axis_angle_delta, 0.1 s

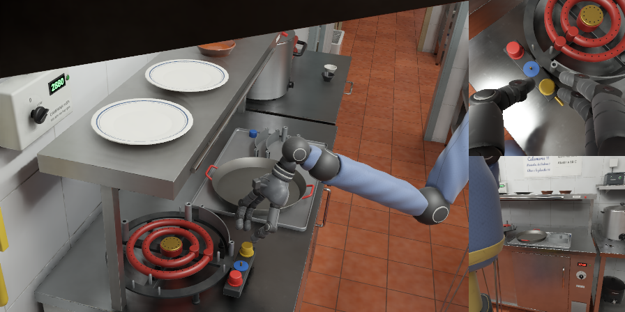R 892 -366 135, 49 1 -87, 1 -100 -1, 38, tips 0 -31 176, 15 30 178, -15 30 178. Base. Camera 1538 603 1070, -44 -74 -51, -87 48 5

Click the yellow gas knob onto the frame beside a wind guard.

position: 0.2 0.1 -0.2; rotation: -0.15 0.99 0.03 0.2; thumb: 0.0 0.1 0.0; index: 0.0 0.1 0.0; middle: 0.0 0.0 0.0
base: -1.7 -0.3 0.6
